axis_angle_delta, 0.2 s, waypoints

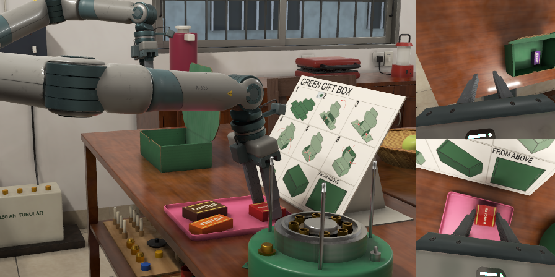R 700 -527 23, 26 3 -97, 12 -99 0, 57. L 635 265 162, 0 -17 -98, 3 -98 17, 44. Camera 175 -1673 439, 32 93 -21, 95 -32 0

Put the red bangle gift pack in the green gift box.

right position: 0.1 0.2 3.0; rotation: -0.83 -0.55 -0.05 0.2; gripper: 5.3
left position: 0.0 0.0 0.0
